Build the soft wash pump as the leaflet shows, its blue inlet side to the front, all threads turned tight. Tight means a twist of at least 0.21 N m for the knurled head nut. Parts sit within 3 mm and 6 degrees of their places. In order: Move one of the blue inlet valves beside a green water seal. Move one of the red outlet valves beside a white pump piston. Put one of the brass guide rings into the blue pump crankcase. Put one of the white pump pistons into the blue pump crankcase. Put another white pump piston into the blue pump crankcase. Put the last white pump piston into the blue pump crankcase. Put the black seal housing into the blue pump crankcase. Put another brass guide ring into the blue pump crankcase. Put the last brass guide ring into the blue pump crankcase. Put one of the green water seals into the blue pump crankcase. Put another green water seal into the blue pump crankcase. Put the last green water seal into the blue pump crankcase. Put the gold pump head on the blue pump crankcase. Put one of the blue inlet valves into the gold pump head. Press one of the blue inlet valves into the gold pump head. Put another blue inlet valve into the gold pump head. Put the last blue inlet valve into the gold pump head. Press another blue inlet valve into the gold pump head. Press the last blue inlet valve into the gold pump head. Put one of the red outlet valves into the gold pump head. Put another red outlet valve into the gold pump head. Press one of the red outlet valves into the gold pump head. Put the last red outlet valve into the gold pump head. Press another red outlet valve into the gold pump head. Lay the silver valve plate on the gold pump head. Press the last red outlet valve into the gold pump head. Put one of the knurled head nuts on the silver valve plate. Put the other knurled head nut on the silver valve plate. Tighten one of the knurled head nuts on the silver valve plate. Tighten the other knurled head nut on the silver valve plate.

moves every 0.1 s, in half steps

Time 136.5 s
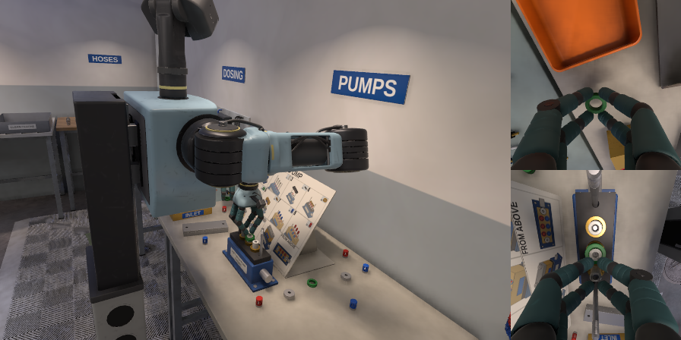C519 R499621462500600500414500450004t519490631i519510631m481510631r481490631e550548410 L475643566500600500517500402006t519511631i519489631m481489631r481511630e412551550

R499482497t500493500i500507500m500507500r500493500
R505472491t500490500i500510500m500510500r500490500
R510468485
R509476487
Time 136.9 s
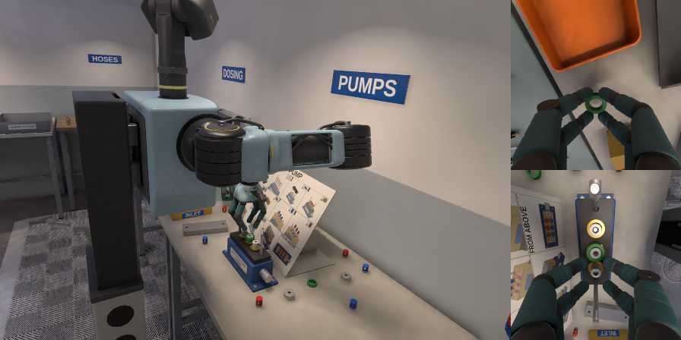C519 R500617461500600500414500450021t519481631i519518631m481518631r481481631e551546409 L475643566500600500517500402006t519511631i519489631m481489631r481511630e413550550

hold
hold
hold
hold
R499514497t500504500i500495500m500496500r500504500
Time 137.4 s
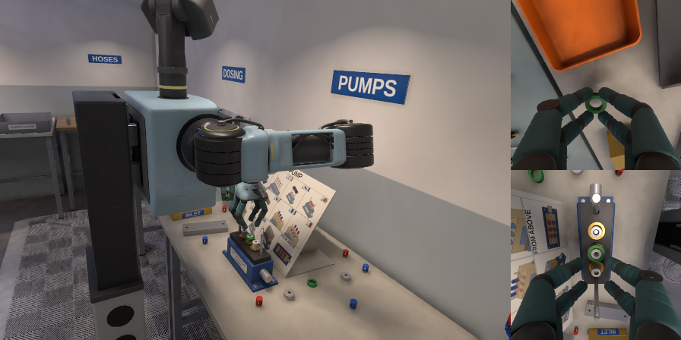C519 R500616461500600500414500450023t519480631i519520631m481520631r481480631e551545407 L475643566500600500517500402006t519511631i519489631m481489631r481511630e413550550

R498524499
R498524499t500504500m500496500
R498516499t500504500i500495500m500496500r500504500
R498512499t500504500i500495500m500496500r500504500
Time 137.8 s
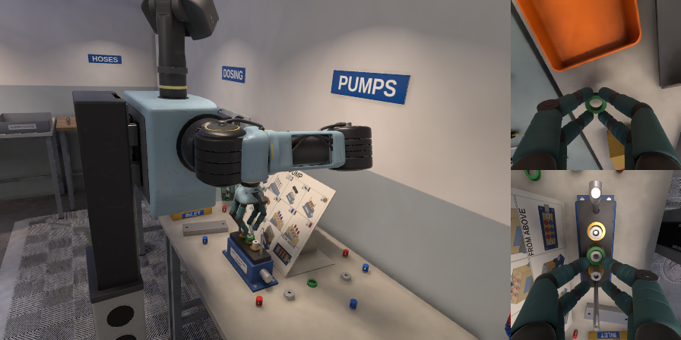C519 R500618461500600500414500450012t519485631i519514631m481515631r481485631e551546408 L475643566500600500517500402006t519511631i519489631m481489631r481511630e413550550

R499514497t500504500m500496500r500504500
R501518498t500504500i500497500m500496500r500504500
R501518498t500502499i500496499m500496499r500503499
R497514501t500510496i500485493m500485494r500515494
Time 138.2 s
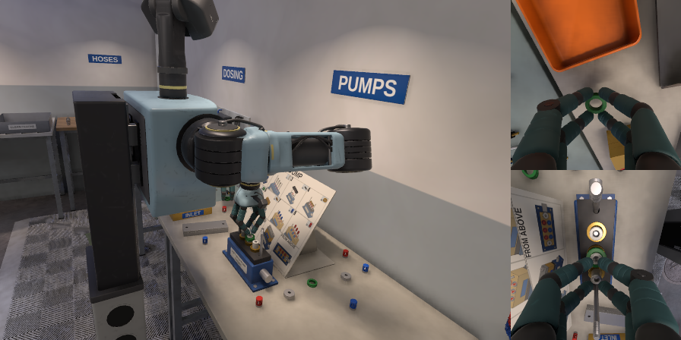C519 R500621461500600500414500450004t519489630i519509631m481510630r481489630e551547408 L475643566500600500517500402006t519511631i519489631m481489631r481511630e413550550

R496510503t500503499i500495498m500495498r500504498
R495508504t500508497i500488495m500488495r500512495
R495506504t500498501i500501501m500501501r500499501
R495506504t500499500i500500501m500500501r500500501
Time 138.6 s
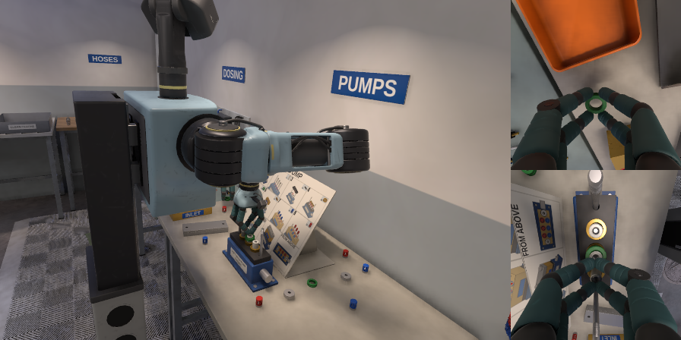C519 R499622462500600500414500450000t519492630i519505629m481506629r481493629e550548409 L475643566500600500517500402006t519511631i519489631m481489631r481511630e413550550

R496504503t500497502i500505502m500504502r500497502
R496504503t500499501
R497502501
R497494501
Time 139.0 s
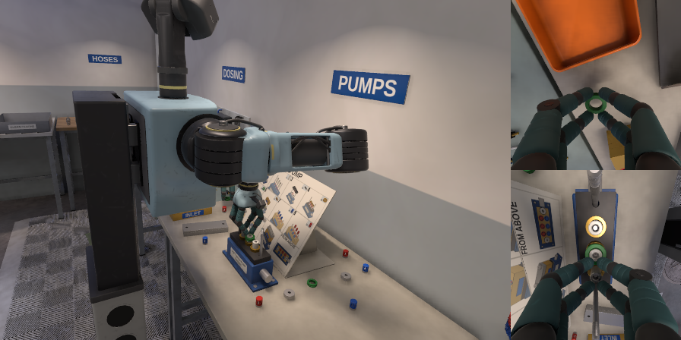C519 R499622462500600500414500450003t519490631i519509631m481509631r481491631e550548410 L475643566500600500517500402006t519511631i519489631m481489631r481511630e413550550

R499484497t500494500i500507500m500507500r500493500
R505470491t500490500i500511500m500511500r500489500
R509464487
R509472487i500506500
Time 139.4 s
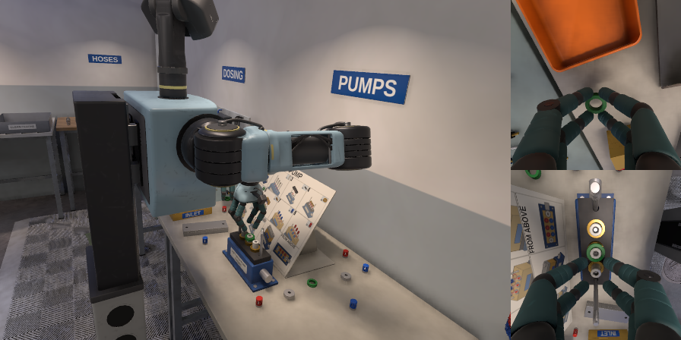C519 R500617461500600500414500450021t519481631i519519631m481518631r481482631e551546409 L475643566500600500517500402006t519511631i519489631m481489631r481511630e413550550

hold
hold
hold
hold
R499514497t500505500i500495500m500496500r500504500
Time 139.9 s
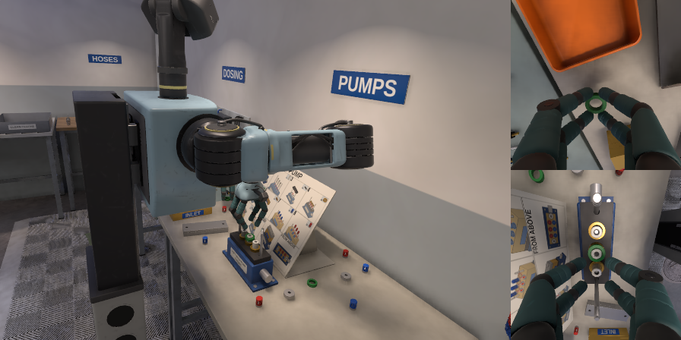C519 R500615461500600500414500450023t519480631i519520631m481520631r481480631e551545407 L475643566500600500517500402006t519511631i519489631m481489631r481511630e413550550

R497524496
Rm500496500
R498516499t500505500i500495500m500496500r500504500
R500512500t500505500i500495500m500496500r500504500
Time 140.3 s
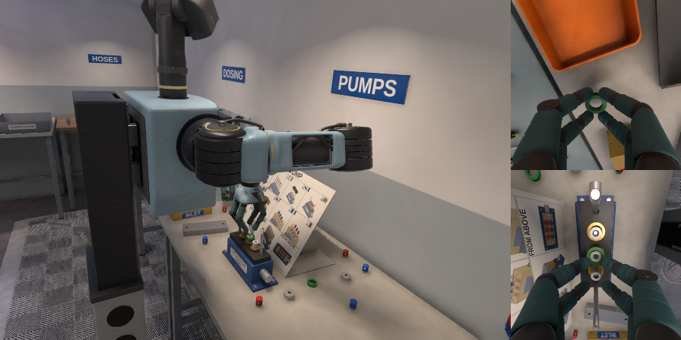C519 R500618461500600500414500450011t519486631i519514631m481515631r481484631e551546408 L475643566500600500517500402006t519511631i519489631m481489631r481511630e413550550

R498516499i500495500m500496500r500504500
R499518497m500496500r500504500
R499518497i500499500m500499500r500501500
R498514499t500505498i500492497m500493497r500507497
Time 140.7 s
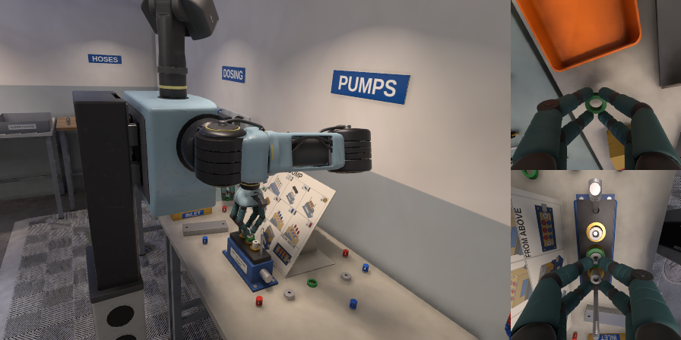C519 R500621461500600500414500450004t519490631i519510631m481512631r481488631e551547408 L475643566500600500517500402006t519511631i519489631m481489631r481511630e413550550

R496512503t500501500i500499500m500498500r500502500
R495510504t500504499i500494498m500494498r500506498
R495508504t500507497i500489495m500489496r500511496
R495506504t500498501i500503501m500501501r500499501
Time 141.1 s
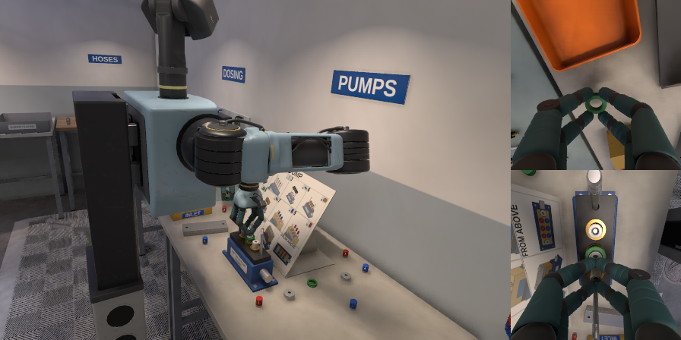C519 R499622462500600500414500450000t519493630i519505629m481506629r481494629e550548409 L475643566500600500517500402006t519511631i519489631m481489631r481511630e413550550

R495506504r500497502
R496506503
R496506503i500502501m500502501
R497498501t500497501
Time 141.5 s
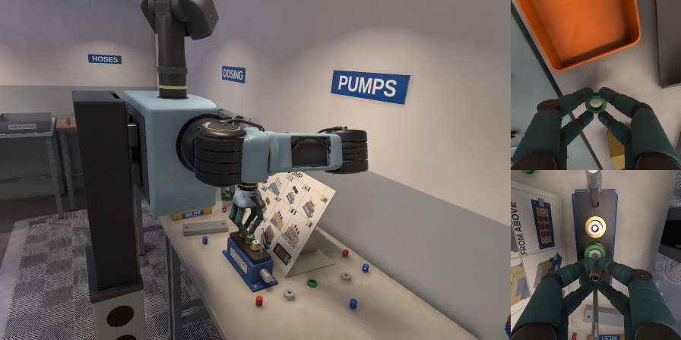C519 R499622462500600500414500450002t519491631i519510631m481509631r481491631e550549410 L475643566500600500517500402006t519511631i519489631m481489631r481511630e413550550

R500486500t500491501i500506500m500507500r500493500
R505470491t500486500i500510500m500511500r500489500
R510460485t500490500
R508470484t500496500
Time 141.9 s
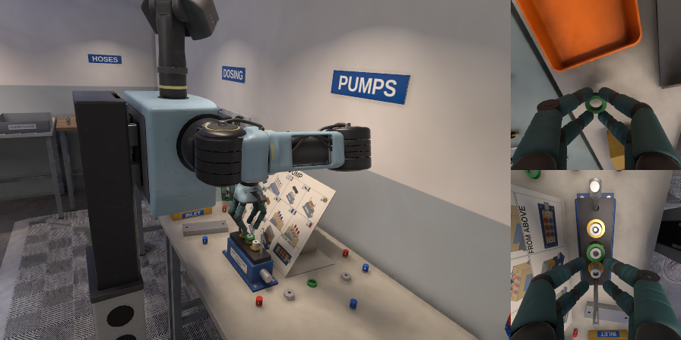C519 R499617461500600500414500450023t519479631i519518631m481519631r481481631e551547409 L475643566500600500517500402006t519511631i519489631m481489631r481511630e413550550

R505484491
R502496496
hold
hold
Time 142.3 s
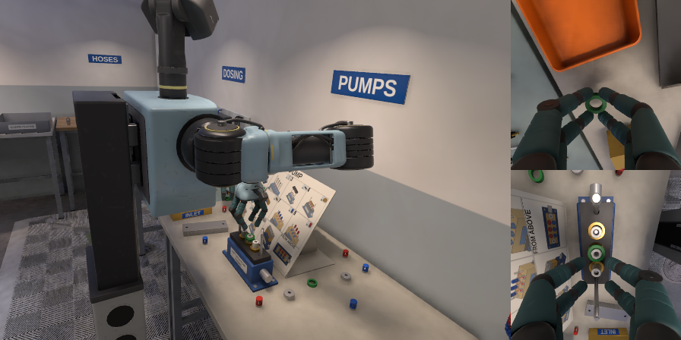C519 R500616461500600500414500450024t519480631i519520631m481520631r481480631e551545407 L475643566500600500517500402006t519511631i519489631m481489631r481511630e413550550

hold
R499514497t500505500i500495500m500496500r500504500
R498524499
R498524499t500506500i500495500m500496500r500504500
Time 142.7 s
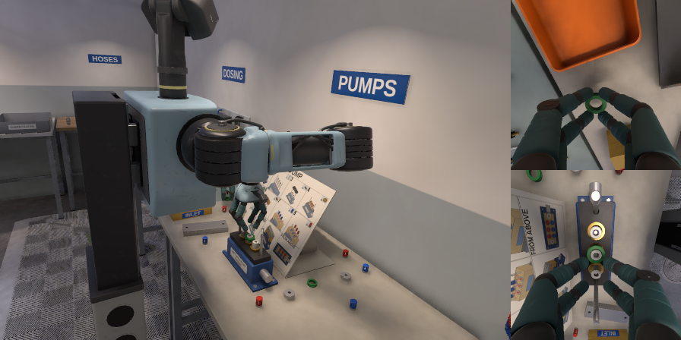C519 R500618461500600500414500450016t519484631i519516631m481517631r481483631e551546408 L475643566500600500517500402006t519511631i519489631m481489631r481511630e413550550

R498516499t500506500i500495500m500496500r500504500
R498512499t500505500i500495500m500496500r500504500
R499514497m500496500r500504500
R499518497t500502500i500497500m500496500r500504500
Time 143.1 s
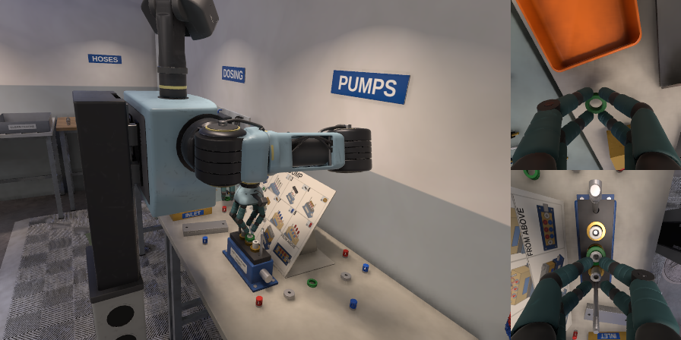C519 R500619461500600500414500450006t519489631i519511631m481513631r481487631e551547408 L475643566500600500517500402006t519511631i519489631m481489631r481511630e413550550

R501518498t500502499i500498499m500499499r500502499
R499516502t500506497i500491496m500492497r500508497
R496514503t499500500i500499500m500498500r500502500
R495512504t500499501i500501501m500499501
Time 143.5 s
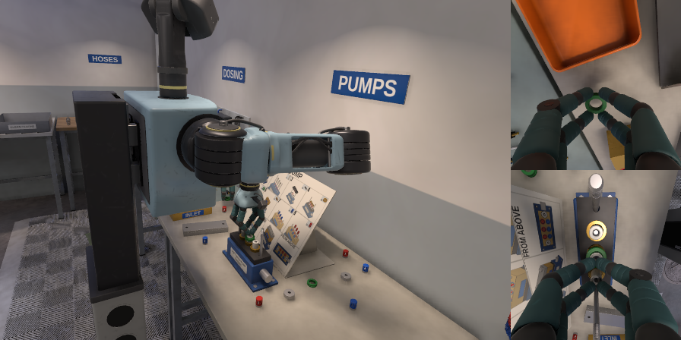C519 R499622461500600500414500450000t518492630i519508630m481509630r481491630e551548409 L475643566500600500517500402006t519511631i519489631m481489631r481511630e413550550

R495510504
R496508503r500499501
R496508503t500499500
R496508503t500498500
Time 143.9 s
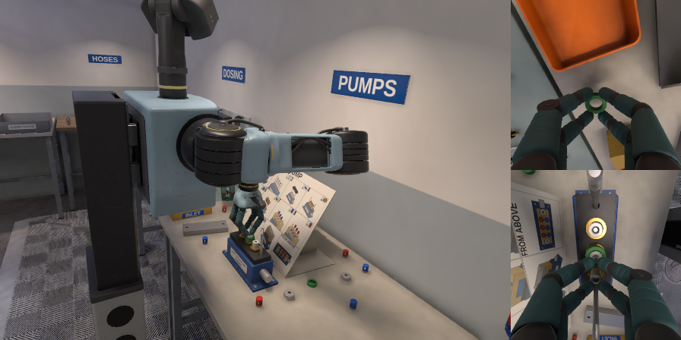C519 R499622462500600500414500450002t519491631i519509631m481510631r481490631e550549410 L475643566500600500517500402006t519511631i519489631m481489631r481511630e413550550

hold
R497498501t500498501
R500486500t499491501i500508500m500506500r500493500
R504470493t499486501i500513500m500510500r500490500
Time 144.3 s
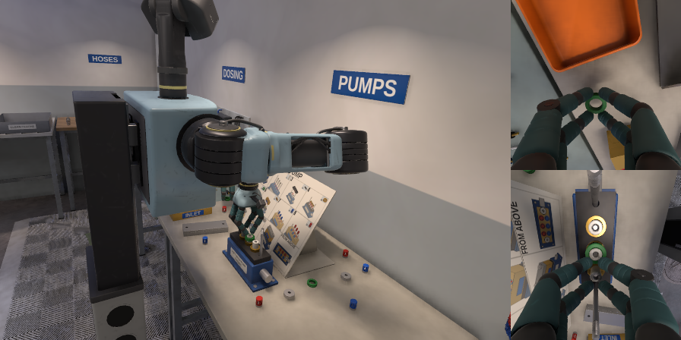C519 R499621462500600500414500450010t518486631i519512631m481513631r481487631e550549410 L475643566500600500517500402006t519511631i519489631m481489631r481511630e413550550

R508458486t500491500i500510500
R508466484
Rt500501500
Rt500501500
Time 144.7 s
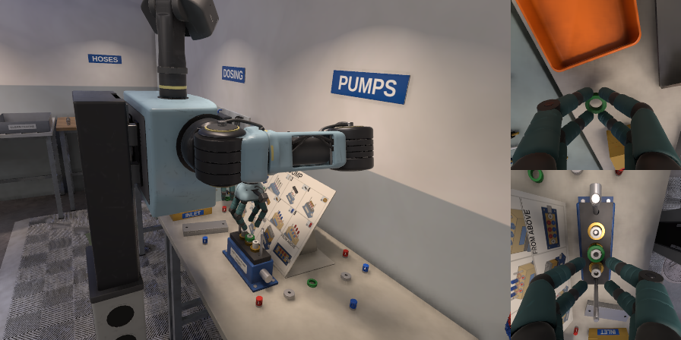C519 R500616461500600500414500450025t518479631i519520631m481520631r481480631e551546407 L475643566500600500517500402006t519511631i519489631m481489631r481511630e413550550

hold
hold
R498514499t500506500i500495500m500495500r500505500
R498522499
R498522499t500506500i500495500r500505500
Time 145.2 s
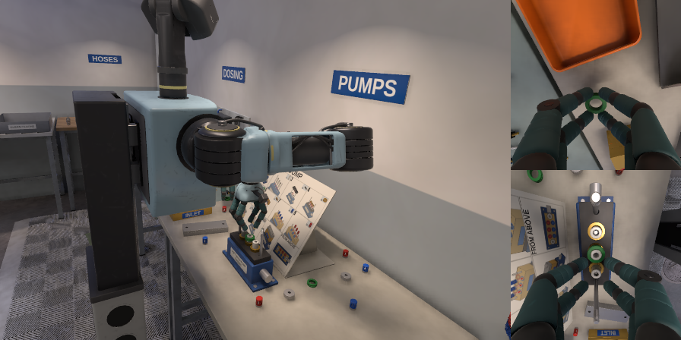C519 R500617461500600500414500450018t518484631i519518631m481517631r481483631e551546407 L475643566500600500517500402006t519511631i519489631m481489631r481511630e413550550

R500516500t500506500i500495500m500495500r500505500
R500514500i500495500m500495500r500505500
R499516497i500495500r500505500
R499518497t500503499i500496499m500497499r500504499
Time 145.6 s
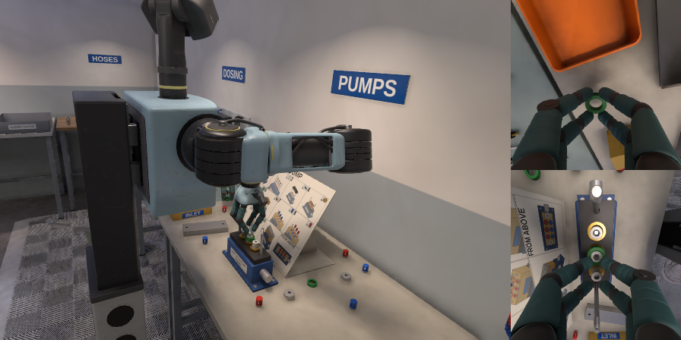C519 R500619461500600500414500450007t518489631i519512631m481512631r481488631e551548408 L475643566500600500517500402006t519511631i519489631m481489631r481511630e413550550

R499518497t500508497i500489496m500490496r500511496
R497516501t500500499i500499500m500498500r500501500
R496514503t500498501m500500501
R495512504
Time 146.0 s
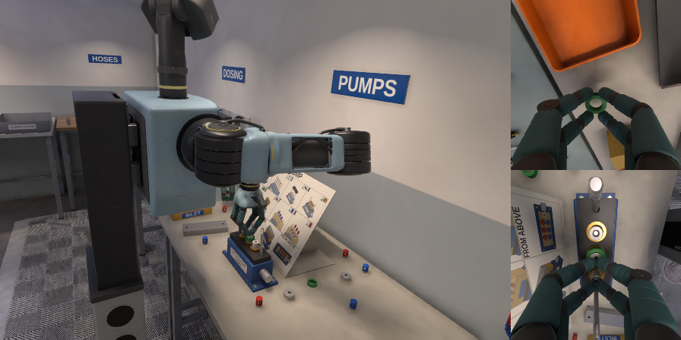C519 R500622461500600500414500450001t518491630i519508630m481509630r481492630e551549408 L475643566500600500517500402006t519511631i519489631m481489631r481511630e413550550

R495510504
R495510504
R495510504
R495512504
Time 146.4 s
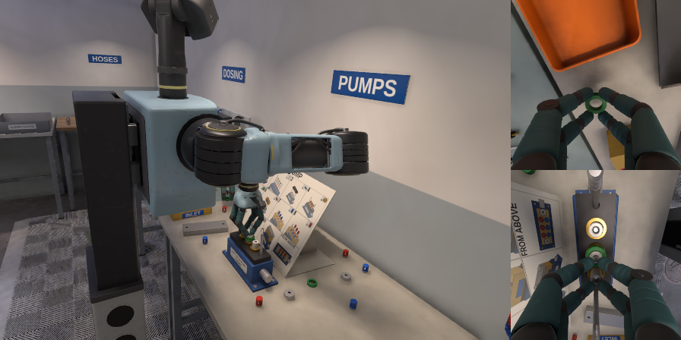C519 R499622462500600500414500450003t519491631i519510631m481510631r481491631e550549410 L475643566500600500517500402006t519511631i519489631m481489631r481511630e413550550

R496510503t500499500
R497502501
R498488499t500492500i500508501m500507500r500493500
R504468493t500486500i500514501m500511500r500489500
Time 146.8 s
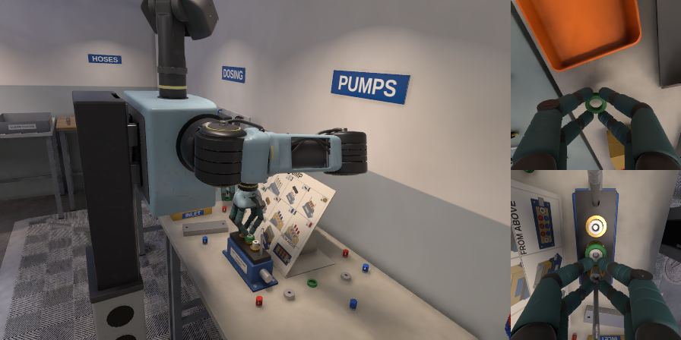C519 R499622463500600500414500450005t519489631i519510631m481511631r481490631e550549410 L475643566500600500517500402006t519511631i519489631m481489631r481511630e413550550

R508454484t500490500i500511500
R508462484t500495500i500506500m500506500r500494500
Ri500501500m500502500
Rt500501500
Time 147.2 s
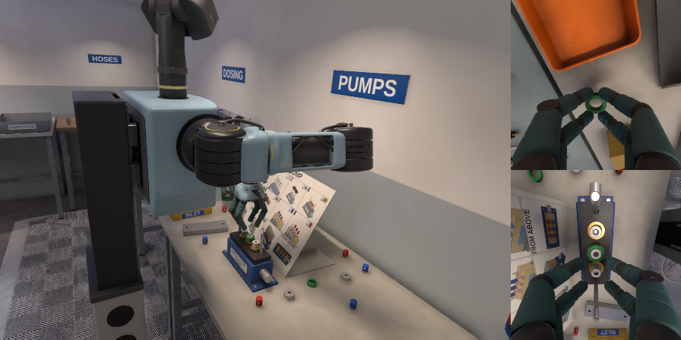C519 R500616461500600500414500450025t519479631i519521631m481520631r481480631e551546407 L475643566500600500517500402006t519511631i519489631m481489631r481511630e413550550

hold
R500502500
hold
R499508497t500502500i500496499m500496499r500504499
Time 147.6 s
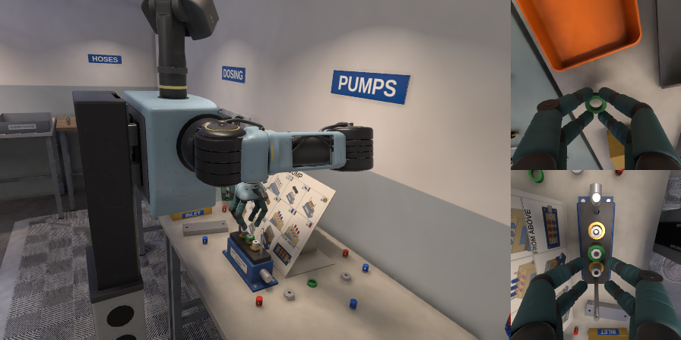C519 R500616461500600500414500450024t519480631i519520631m481520631r481480631e551546407 L475643566500600500517500402006t519511631i519489631m481489631r481511630e413550550

R499516497t500510496i500484494m500484494r500516494
R498524499t500504499i500492498m500493498r500507498
R500530500t500511496i500482493m500482493r500517493e497490505
R500530500t500500501i500500501m500500501r500500501
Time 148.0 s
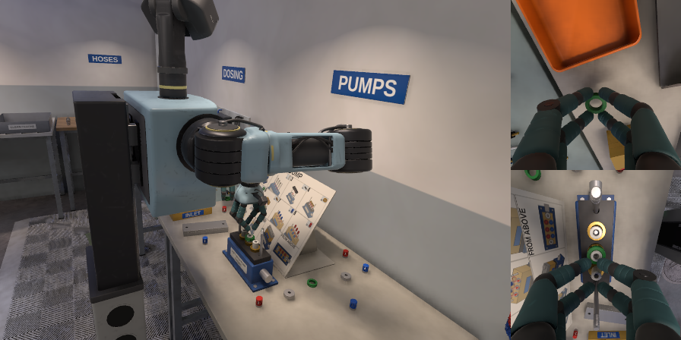C519 R500619461500600500414500450001t519489628i519506627m481507627r481493627e551547408 L475643566500600500517500402006t519511631i519489631m481489631r481511630e413550550

R499528497t500496502i500508503m500508503r500492503
R499524497r500490504
R499520497m500508503
R499516497
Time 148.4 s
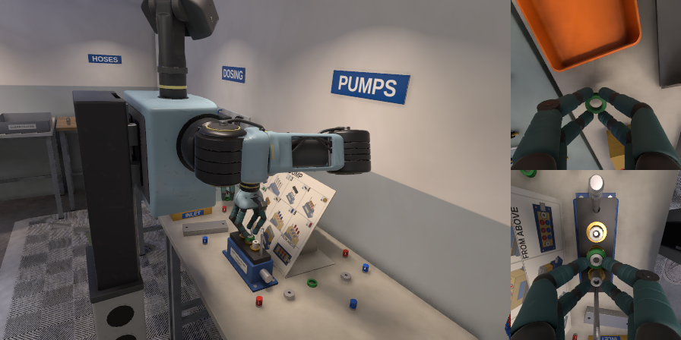C519 R500622461500600500414500450016t519483631i519516631m481516631r481484630e551548408 L475643566500600500517500402006t519511631i519489631m481489631r481511630e413550550

R499516497
R499518497
R500518500
R501520498i500501501
